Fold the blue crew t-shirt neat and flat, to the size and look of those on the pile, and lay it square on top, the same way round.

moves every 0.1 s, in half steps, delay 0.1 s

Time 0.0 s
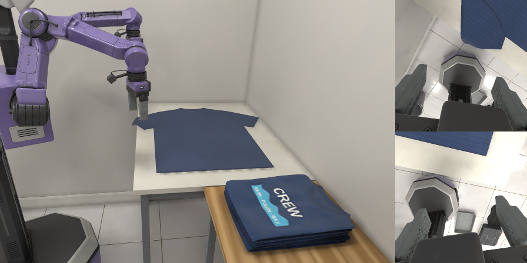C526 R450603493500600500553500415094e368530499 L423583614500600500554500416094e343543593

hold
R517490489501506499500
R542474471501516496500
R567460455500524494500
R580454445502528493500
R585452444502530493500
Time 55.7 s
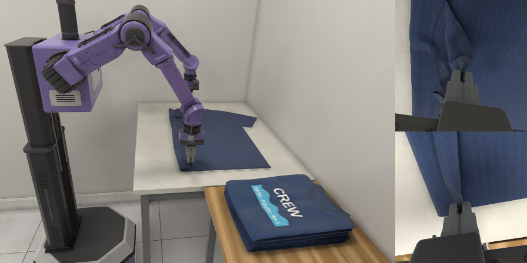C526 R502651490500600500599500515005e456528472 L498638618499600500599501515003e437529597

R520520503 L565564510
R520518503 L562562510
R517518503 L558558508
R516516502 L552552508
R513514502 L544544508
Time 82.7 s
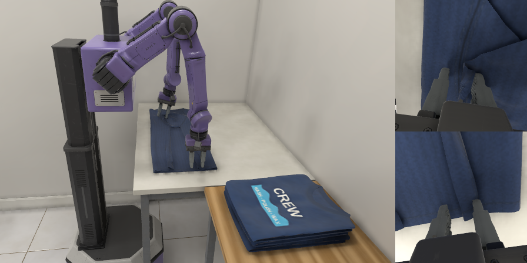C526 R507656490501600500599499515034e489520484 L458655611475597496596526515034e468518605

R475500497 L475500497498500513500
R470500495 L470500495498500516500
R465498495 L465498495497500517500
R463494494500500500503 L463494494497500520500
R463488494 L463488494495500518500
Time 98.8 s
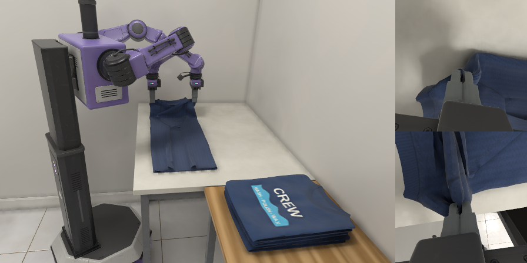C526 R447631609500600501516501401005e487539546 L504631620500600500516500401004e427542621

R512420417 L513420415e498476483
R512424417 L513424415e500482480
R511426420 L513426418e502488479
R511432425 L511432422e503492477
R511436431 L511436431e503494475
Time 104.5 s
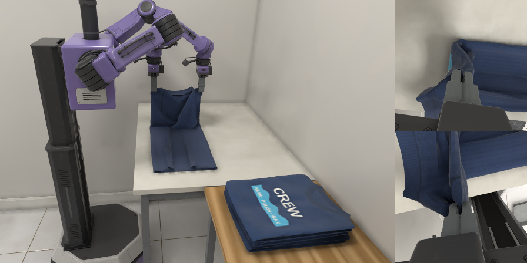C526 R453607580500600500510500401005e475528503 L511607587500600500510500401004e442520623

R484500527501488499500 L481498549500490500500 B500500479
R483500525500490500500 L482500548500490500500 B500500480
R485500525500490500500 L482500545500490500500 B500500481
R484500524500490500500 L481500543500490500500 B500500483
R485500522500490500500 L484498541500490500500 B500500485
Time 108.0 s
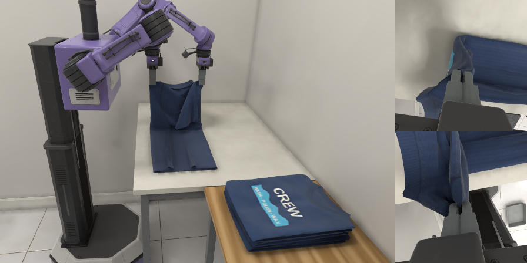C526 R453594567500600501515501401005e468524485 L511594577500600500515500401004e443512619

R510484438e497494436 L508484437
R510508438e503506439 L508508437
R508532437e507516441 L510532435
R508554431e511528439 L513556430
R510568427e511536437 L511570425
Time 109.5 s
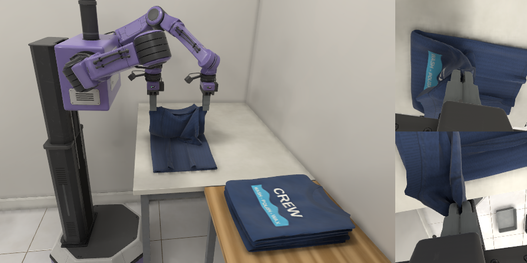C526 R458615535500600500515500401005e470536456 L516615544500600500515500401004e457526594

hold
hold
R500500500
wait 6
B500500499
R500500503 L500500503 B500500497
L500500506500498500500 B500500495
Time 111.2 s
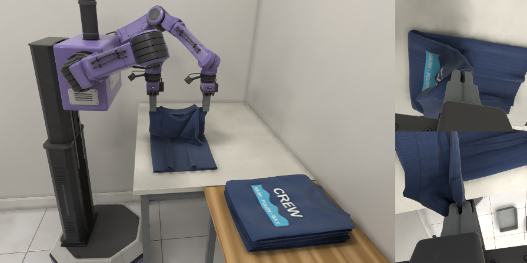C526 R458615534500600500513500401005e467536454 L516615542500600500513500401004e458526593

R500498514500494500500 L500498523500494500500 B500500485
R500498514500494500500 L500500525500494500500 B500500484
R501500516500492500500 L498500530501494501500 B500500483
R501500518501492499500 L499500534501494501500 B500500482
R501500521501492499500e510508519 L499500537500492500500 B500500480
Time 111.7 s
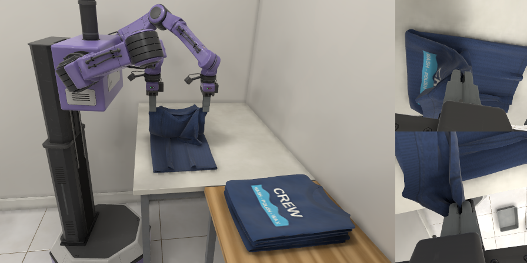C526 R458615533500600500512500401005e464536453 L516615540500600500511500401004e460524591

R501500521500492500500 L499500540500492500500 B500500479
R502500523500492500500 L499498542500490500500e497488531 B500500478
R502500526500490500500 L498500544500490500500e498488532 B500500478
R501500527500490500500 L499500548500490500500 B500500477
R502500528500490500500 L500500550500490500500 B500500476
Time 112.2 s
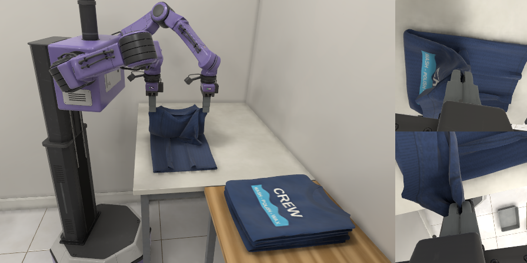C526 R458615532500600500510500401005e459537451 L516615538500600500510500401004e464521592

R502498528500490500500 L499498551500490500500 B500500475
R502498528500488500500 L499498551501488501500 B500500474
R502500528500488500500e512506527 L498500552501488501500 B500500474
R501500530500488500500e514508529 L499500554500488500500 B500500474
R502500531501488499500e514510529 L499500557500488500500 B500500474
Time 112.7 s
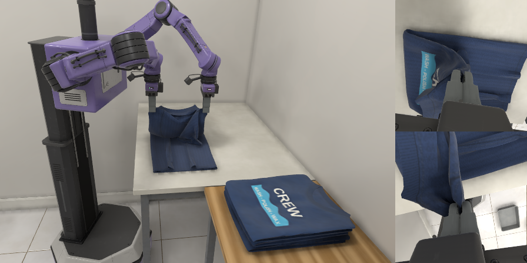C526 R458615531500600500509500400005e454537451 L516615537500600500509500400004e467518591

R502500534501488499500e514508529 L500500558500488500500 B500500474
R502500534500488500500e515508530 L499498559500488500500 B500500474
R504500533500488500500 L499500559500488500500 B500500474
R504498533500486500500 L500498558500488500500 B500500474
R502500531500486500500 L500500558501488501500 B500500475
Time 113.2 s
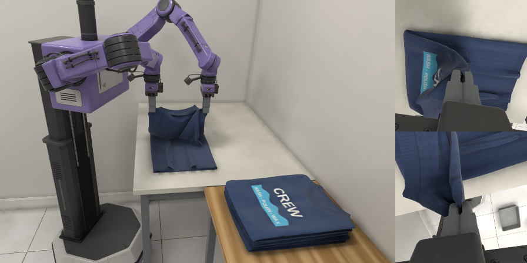C526 R458615531500600500509500400005e449538451 L516615537500600500509500400004e470515591

R502500531500488500500 L499500557503488500500 B500500475
R502500531500488500500 L499500557503488500500e491490537 B500500476
R502500531500488500500 L500500555500488500500 B500500476
R502500531501488499500 L500498555500488500500 B500500478
R502500531500488500500 L499500554500488500500 B500500478
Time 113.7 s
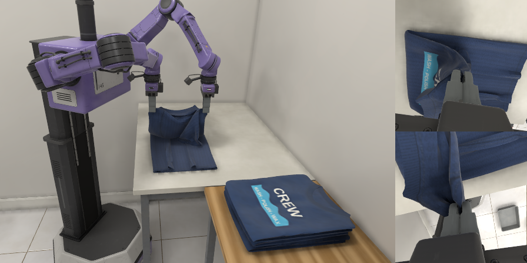C526 R458615531500600500510500400005e444539451 L516615537500600500509500400004e472513591

R504498530500490500500e512510524 L499498551500488500500 B500500480
R501498527500490500500 L499500548500488500500 B500500480
R502500526501490499500 L501498547500490500500 B500500482
R501500524501490499500 L499500545500490500500 B500500483
R501500524500490500500 L499500542500492500500 B500500485
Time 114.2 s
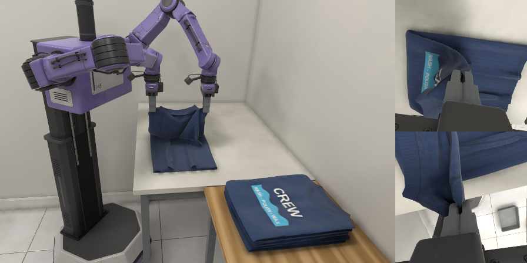C526 R458615532500600500510500401005e440541452 L516615539500600500511500401004e473510592

R501500524500490500500 L499500540501492501500 B500500486
R502500520500492500500 L499500537501492501500 B500500487
R501500518500492500500 L499500534501492501500 B500500489
R501500516500494500500 L498500530500494500500 B500500491
R501500516500494500500 L500498525501494499500 B500500492
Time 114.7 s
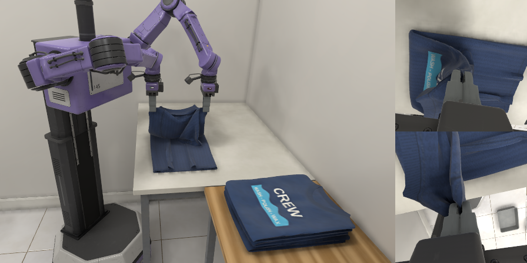C526 R458615533500600500512500401005e438541454 L516615540500600500512500401004e474509592

R500500514 L498500524e497498520 B500500494
R500498511500496500500 L500500520500496500500e498498518 B500500496
R500498508 L500500517500496500500e500500517 B500500498
R501500507500496500500 L500500514e497498511
R500500506
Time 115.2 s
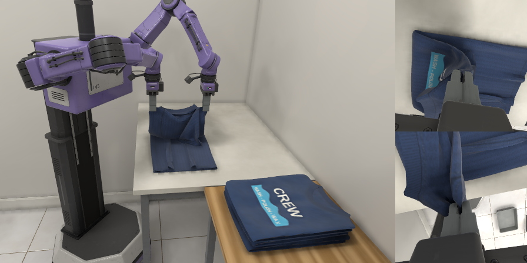C526 R458615534500600500513500401005e438541455 L516615543500600500514500401004e474509594

L500498506500498500500
R500500503 L500498506
hold
hold
L500500500
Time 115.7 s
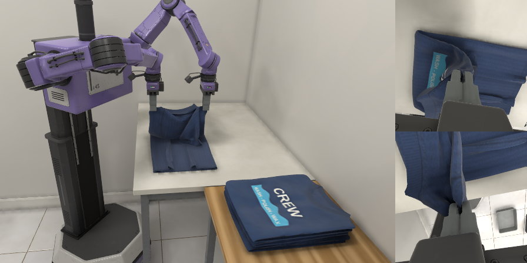C526 R458615535500600500514500401005e438541456 L516615544500600500515500401004e473509595

hold
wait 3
R502504493504500501500 L500506492503502500500
R503512483510502502500 L503514480508502500500
R506526469516502502500 L506526466516502502500
R508538456520502503500 L509538455520500503500
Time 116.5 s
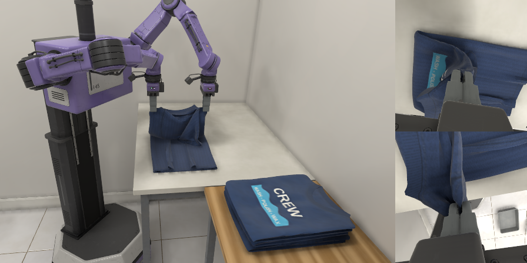C526 R458617533500600504514504401005e437544452 L516617542500600504514504401004e475509590

R510552446524500505500e476568415 L511550445525500503500
R511560439527500505500e466582407 L514558439527500502500
R514564437528500503500e455590404 L514564437528500503500
R514564434530500502500 L514566434528500503500
R513562438528500503500 L511562437527500505500
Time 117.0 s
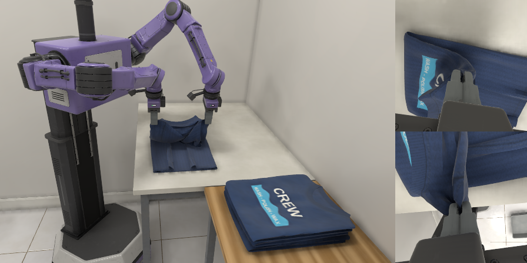C526 R461629521497597523513523404005e430559433 L519629530497597523514523404004e481520567

R510558444525500503500 L510556441525500503500
R508546456520500503500 L508546453521500502500
R508534468516500502500 L506534466514502500500
R505518482 L505520482508502500500
R503508492
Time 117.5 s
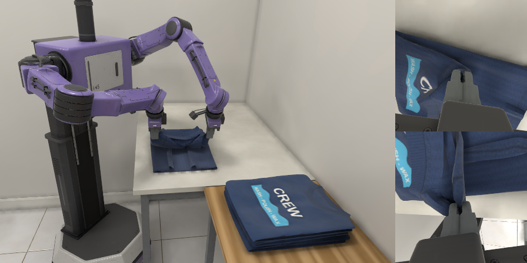C526 R463638512495593537513537408005e421570423 L521638520495593537513537408004e482534551

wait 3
R500500500
hold
hold
R499500501 L497500503
R496500504 L494500506500498500500 B502500498
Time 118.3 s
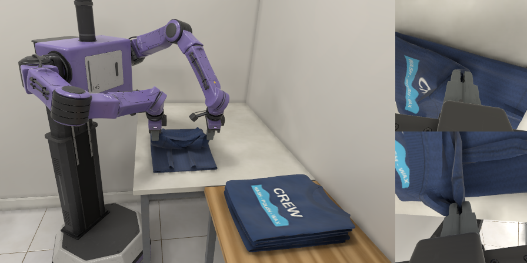C526 R463638512495593537513537408005e421570423 L521638520495593537512537408004e482535551

R491500508 L490500510 B505500495
R487500512501498501500e500504500 L487500515 B508500491
R483500517e501506501 L483500519500498500500 B510500488
R478500521501496501500e504506504 L478500526 B512500486
R474500528500496500500e510506510 L474500533500496500500 B514500485
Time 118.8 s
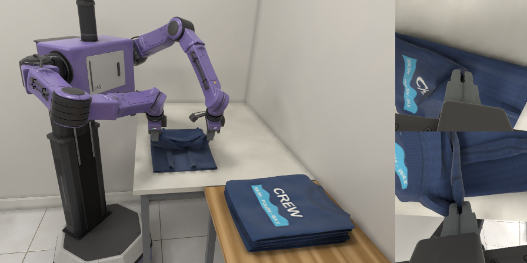C526 R463638510495593537511538408005e421571420 L521638517496593537511537408004e486531548

R473500532500494500500 L471498542501494501500e500472525 B515500484
R471500536500494500500 L469500549501492501500 B516500483
R472500538500492500500 L471500553501492501500 B516500482
R472500538500492500500 L471500553500492500500 B516500483
R474498536500492500500 L472500555500492500500 B515500484
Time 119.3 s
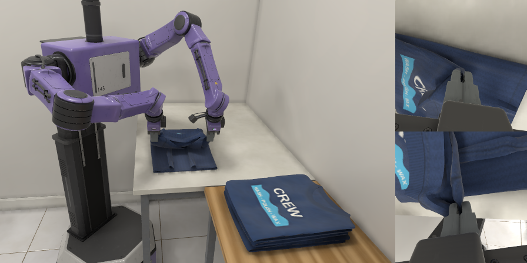C526 R463638509496593537510537408005e424571417 L521638516496593537510537408004e493525543

R475498538500492500500 L474498553500492500500 B514500485
R478500535500492500500 L476498550 B513500486
R482500531e517508517 L482498545501494501500 B511500489
R487500527500494500500 L487500538500494500500 B508500492
R493500521 L491500531500494500500 B505500495
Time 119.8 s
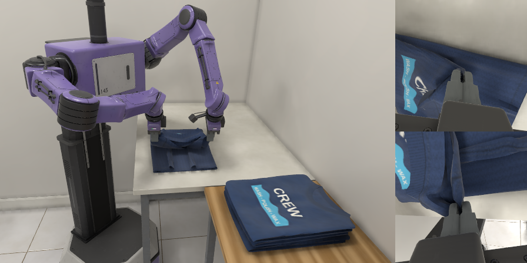C526 R463638510495593537510537408005e428571416 L521638517496593537510537408004e497520540

R495498515500494500500 L494500525500494500500
R498498510 L497498520
R500500508500496500500 L498500516
L501500510501498499500
hold
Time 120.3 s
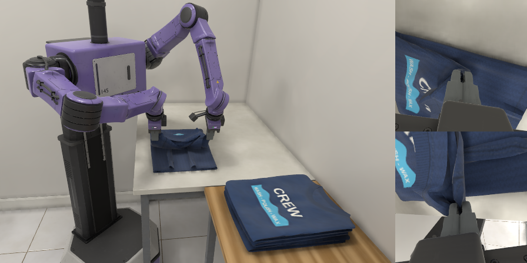C526 R463638512495593537513537408005e430571418 L521638520495593537512537408004e497519541

hold
hold
hold
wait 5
L499500499
R503508492506500500500 L502508490504500501500
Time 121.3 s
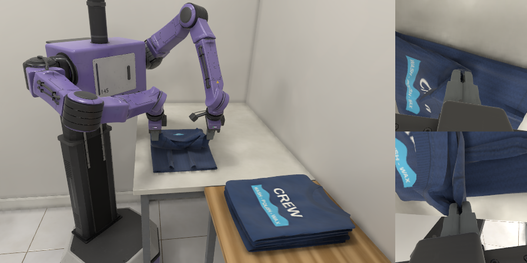C526 R463638512494593537513537408005e430571418 L521638520495593537513538408004e497519541

R505516482513500502500 L503516480511500503500
R508526470521502502500 L506526469520500503500
R508534462525502503500 L506534461525502503500
R505540459528500503500 L507540455528502503500
R504542458530500505500 L505542456531500503500
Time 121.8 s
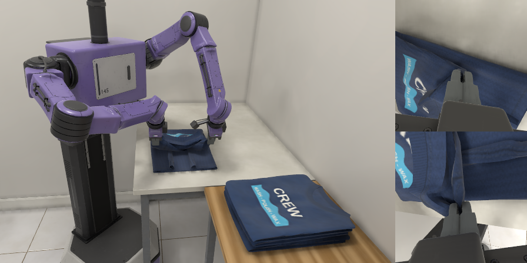C526 R464643507493587549512550414005e421579412 L522643514493587549512550414004e498529531

R504540460531500503500e434560478 L505540459531500503500
R505538462530500505500e438554482 L505538462528500503500
R503534466525500503500e448548489 L503534466525502503500
R505530470521500502500 L502530470521500502500
R503524477518500502500 L502524476517500503500
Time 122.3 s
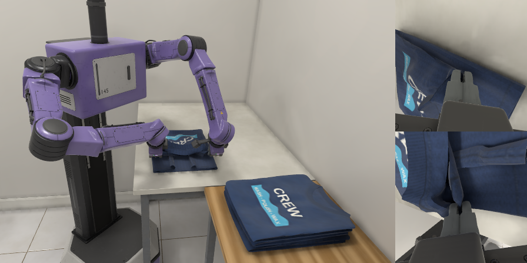C526 R465651499491575565510566425005e410589408 L523651507491575566510566426004e497548519

R502520482514500500500 L502518482513500502500e503562486
R500512489 L502512487
hold
hold
hold
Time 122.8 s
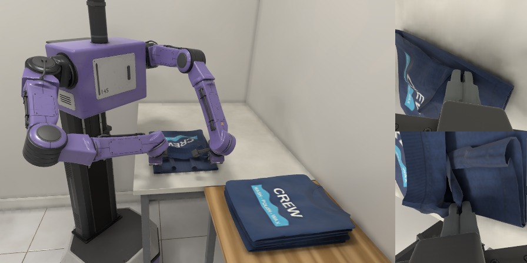C526 R465654497491571570510571430005e407592408 L523654504491571570510570430004e497556517

hold
hold
hold
R500500500501500501500
hold
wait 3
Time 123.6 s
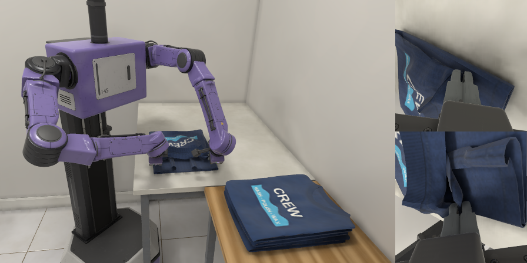C526 R465654497490570570510571430005e407592408 L523654504491571570510570430004e497556517

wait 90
R500496500 L500496503
R500478508 L500480508
R501456516 L501462518
R501438521 L501446527
R502436520e513474496 L502444531
R506464506e506488497 L504470518
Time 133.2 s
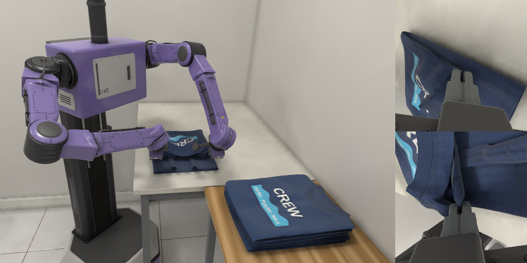C526 R466645499491571570510571430005e408588407 L524646508491571569510570429004e497547519

R509502486e497504500 L507502499
R509536469e490516501 L507532482503500500500
R508550462e484520501 L506544472
R505550465e486520503 L503542475
R502542473 L502536479
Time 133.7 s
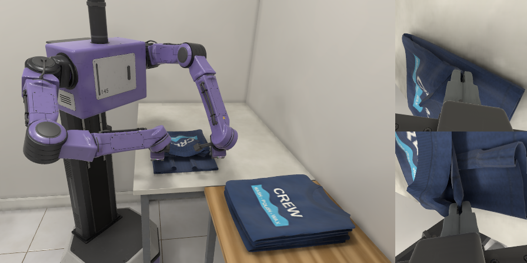C526 R467650494490570570510571430005e407590408 L525650505490570570510571430004e497554518

R502526484 L500522489
hold
hold
hold
hold
R500500500
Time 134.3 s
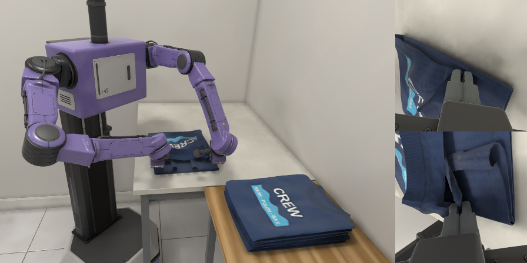C526 R468653492490570570510571430005e406592408 L525653504491571570510571430004e497557517

hold
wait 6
R500500497497500500504 L501500496499500501510
R500500494497500500511 L502500493497500500512
R502498490494500500500 L502500490494500500500
R502498487494500500508 L502498487494500500508
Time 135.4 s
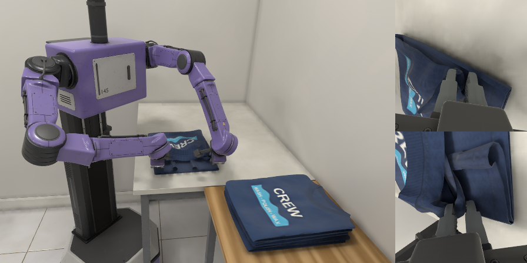C526 R468653492490572569510570429016e406591408 L525653503491572569510570429016e497557517

R502496484493500498500 L502496484493500498500
R502496482493500498506 L502494482493500498506
R503494477490500498500 L503494477490500498500
R503496475487500498500 L505494473489500497500
R505496468484500498500 L505496468486500497500
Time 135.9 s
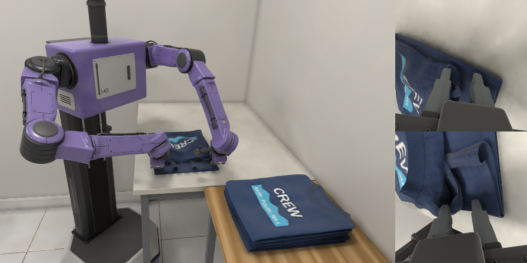C526 R468652488491576565510565425030e406588406 L526652499491576565510565425030e497556517

R505496462483500497500 L506496463483500497500
R505496459482500498500e495482491 L504498458482500498500
R507496455480500497503 L505496456479500498503
R507494455480500497503 L505494456479500498503
R506490458480500497504 L506488458480500497500
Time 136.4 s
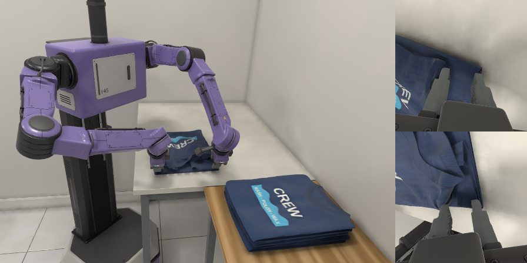C526 R469652479493584554511555417033e405584405 L527652490493584554511555417033e497554517

R505478462482500498500 L506478461483500497500
R505462468484500498506 L503464466484500498507
R502444476 L502444476e501458513
R502428487494500500510 L502426487494500500510e500446517
R499416504501500501500 L500416503503500500500e497444520
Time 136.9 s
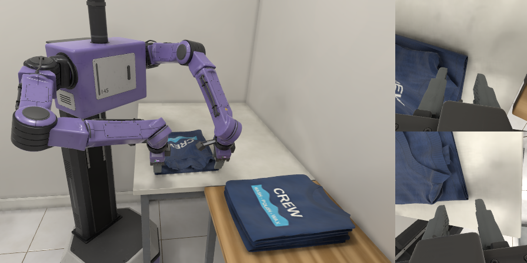C526 R470643473494589546512546412050e405576403 L528643484494589546512546412050e496547519

R498414516507500502500 L498416516507500502500
R497438517 L497438517
hold
hold
L501500501
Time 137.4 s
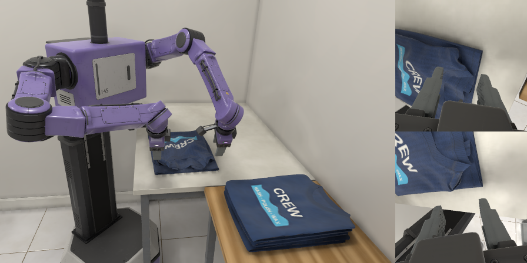C526 R470632475494587549511549414050e404571402 L527632486493587549511549414050e496540521

hold
hold
R500506511490500498500 L497506511490500498500
R500514523480500497504e531492512 L495514521480500497503
R502520534470500495500e545488518 L492520532470500495500
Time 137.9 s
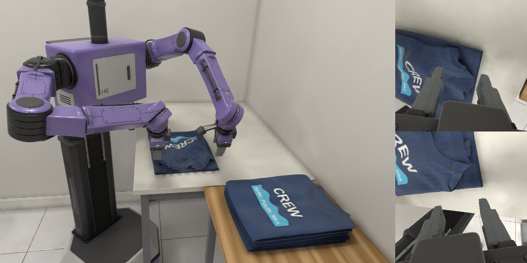C526 R470633476494589545512546412054e406571402 L527633487494589545512546412053e496537523

R502524540465500495503e558486525 L492524538465500495500
R503524541462500495500 L491524539462500495500
R502526542461500494500 L491526539459500495500
R503524541461500494500 L489524538461500494500
R502524540461500494503 L489524538462500495503
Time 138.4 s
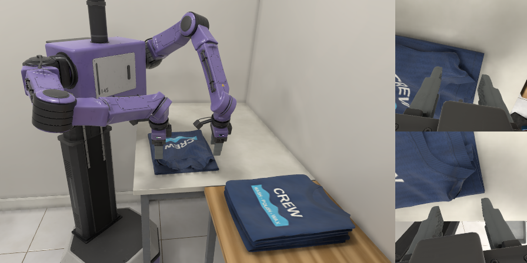C526 R470638484497598520513521403057e420566409 L525638495498598520513520403053e499524536

R502522537465500495500 L489520535465500495500
R501520533468500495500 L490518530468500498500
R502512523 L494512520477500497500
hold
R500502503497500500500
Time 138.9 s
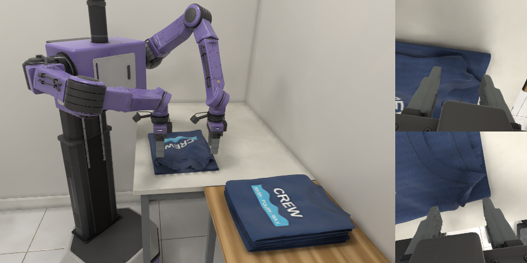C526 R471642491500600500513500401060e433561420 L524642501500600500513500401056e501520546

L499500499
hold
hold
hold
hold
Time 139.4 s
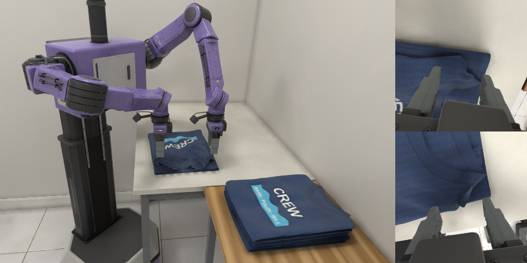C526 R471642491500600500513500401060e433561420 L524642501500600500513500401056e501520546

hold
R494526503e503522500 L496526501500500500503
R491550505e506536506 L493550504e507514490
R489568508e508546511 L493568507
R493566507e507542510 L494568506
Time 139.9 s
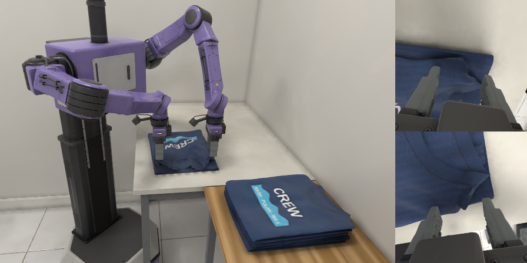C526 R470648491500600500513500401060e433565421 L523648502500600500513500401059e502523544

R496556504e503538506 L497556503
R497544503500500500490 L497542503500500500491
R497526503 L499524504
R498512507500500500482 L498512507500500500490
R500502508 L498504510500500500490
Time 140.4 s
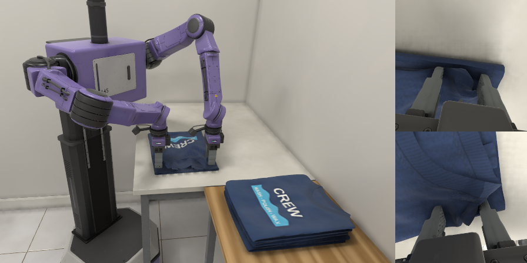C526 R469657492500600500513500401042e434571422 L522656502500600500513500401047e504529540

R498500510499500499490 L498500510500500500490
R498500510500500500490 L498500510500500500490
R498500510500500500490 L498500510500500500490
R498500510500500500490 L498500510500500500490
R498500510500500500490 L498500510500500500490
